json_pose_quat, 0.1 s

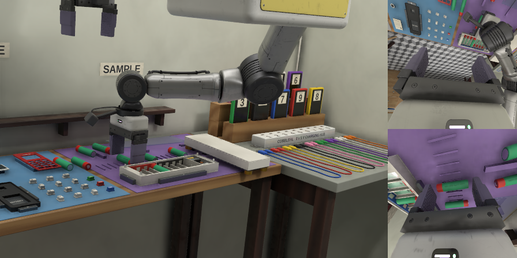R 436 -95 27, 0 0 -100, 100 -9 0, 78. L 420 51 333, 0 0 -100, 0 -100 0, 94. Base. Camera -563 778 405, 65 -73 -22, -73 -68 9
{"right": {"position": [0.436, -0.095, 0.027], "rotation": [0.001, 0.737, 0.676, -0.001], "gripper": 0.078}, "left": {"position": [0.420, 0.051, 0.333], "rotation": [0.000, -1.000, 0.000, 0.000], "gripper": 0.094}, "base": [0.000, 0.000, 0.000]}

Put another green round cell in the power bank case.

{"right": {"position": [0.436, -0.095, 0.026], "rotation": [0.001, 0.736, 0.677, -0.001], "gripper": 0.038}}
